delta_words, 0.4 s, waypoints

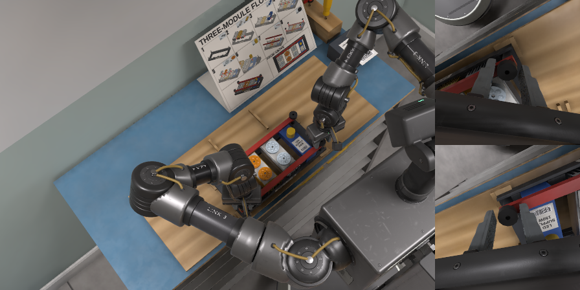R 214 1417 683, 0 100 0, -88 0 -47, 35. L -43 1418 476, 0 100 0, -100 0 4, 35. Base. Camera 1499, -8 90 43, 100 9 0

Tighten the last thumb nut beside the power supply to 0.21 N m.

R right 0 cw 6 close 35 L right 0 cw 6 close 35 B500500500
